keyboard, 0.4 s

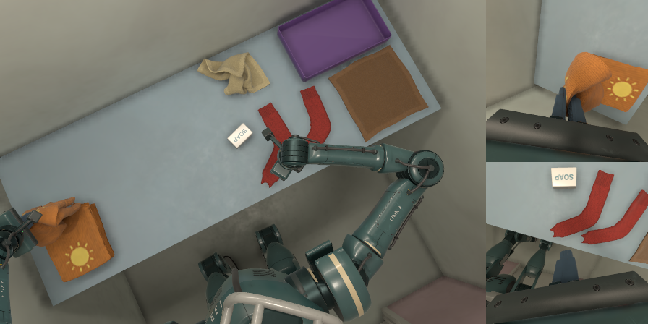R 127 1039 136, 0 100 1, 54 -1 84, 0. L -582 988 -24, -19 92 34, 42 39 -82, 6. Base. Camera 2061, 0 99 13, 100 0 0

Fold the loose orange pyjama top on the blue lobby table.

R> z2 L> d45 f2 w25 k3 l2 x1
